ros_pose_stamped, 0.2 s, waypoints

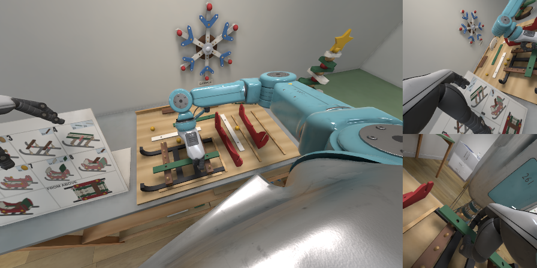R 328 -159 84, 1 0 -100, -95 31 -1, 9, tips 18 30 107, 18 63 108, 6 45 63. L 479 157 295, 0 -1 -100, -70 71 0, 96, tips 15 12 123, 21 -106 124, 4 -106 125. Base. Head -35 52. Camera 131 -43 532, 51 -35 -79, -57 -82 0
right_pose: {position: {x: 0.3283, y: -0.1593, z: 0.0842}, orientation: {x: -0.588, y: 0.809, z: -0.001, w: 0.004}}
right_gripper: {position: 0.0086}
right_thumb: {thumb_x: 0.0181, thumb_y: 0.0300, thumb_z: 0.1066}
right_index: {index_x: 0.0180, index_y: 0.0627, index_z: 0.1078}
right_middle: {middle_x: 0.0063, middle_y: 0.0446, middle_z: 0.0629}
left_pose: {position: {x: 0.4789, y: 0.1574, z: 0.2954}, orientation: {x: 0.381, y: -0.925, z: 0.003, w: 0.002}}
left_gripper: {position: 0.0960}
left_thumb: {thumb_x: 0.0152, thumb_y: 0.0120, thumb_z: 0.1231}
left_index: {index_x: 0.0212, index_y: -0.1057, index_z: 0.1242}
left_middle: {middle_x: 0.0041, middle_y: -0.1062, middle_z: 0.1253}
base: {forward: 0.0000, left: 0.0000, turn_left: 0.000}
head: {pan: -0.607, tilt: 0.907}

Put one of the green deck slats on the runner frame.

right_pose: {position: {x: 0.3284, y: -0.1573, z: 0.0810}, orientation: {x: -0.592, y: 0.806, z: -0.003, w: 0.009}}
right_gripper: {position: 0.0000}
right_thumb: {thumb_x: 0.0185, thumb_y: 0.0376, thumb_z: 0.1028}
right_index: {index_x: 0.0198, index_y: 0.0537, index_z: 0.1032}
left_pose: {position: {x: 0.4788, y: 0.1575, z: 0.2951}, orientation: {x: 0.381, y: -0.925, z: 0.003, w: 0.002}}
base: {forward: 0.0000, left: 0.0001, turn_left: 0.000}
